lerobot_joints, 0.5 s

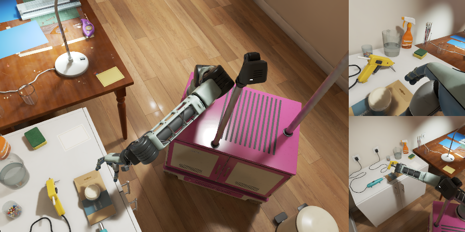R joints 73 -40 133 73 -13 48 109, 511 696 159, 15 51 -84, 96 -28 0, 74, tips 13 -4 104, 20 82 105, 6 83 105, -8 33 56, -18 33 50. Camera 210 1075 1296, 9 -54 -84, -95 -29 8
{"j1.pos": 73.0, "j2.pos": -40.1, "j3.pos": 132.9, "j4.pos": 73.4, "j5.pos": -13.5, "j6.pos": 47.8, "j7.pos": 109.2, "grip.pos": 91, "thumb_x.pos": 12.9, "thumb_y.pos": -3.9, "thumb_z.pos": 104.5, "index_x.pos": 19.8, "index_y.pos": 81.9, "index_z.pos": 105.4, "middle_x.pos": 5.9, "middle_y.pos": 82.5, "middle_z.pos": 105.1, "ring_x.pos": -8.0, "ring_y.pos": 33.3, "ring_z.pos": 55.5, "little_x.pos": -17.6, "little_y.pos": 32.5, "little_z.pos": 50.2}

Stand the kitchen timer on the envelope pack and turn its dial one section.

{"done": true}
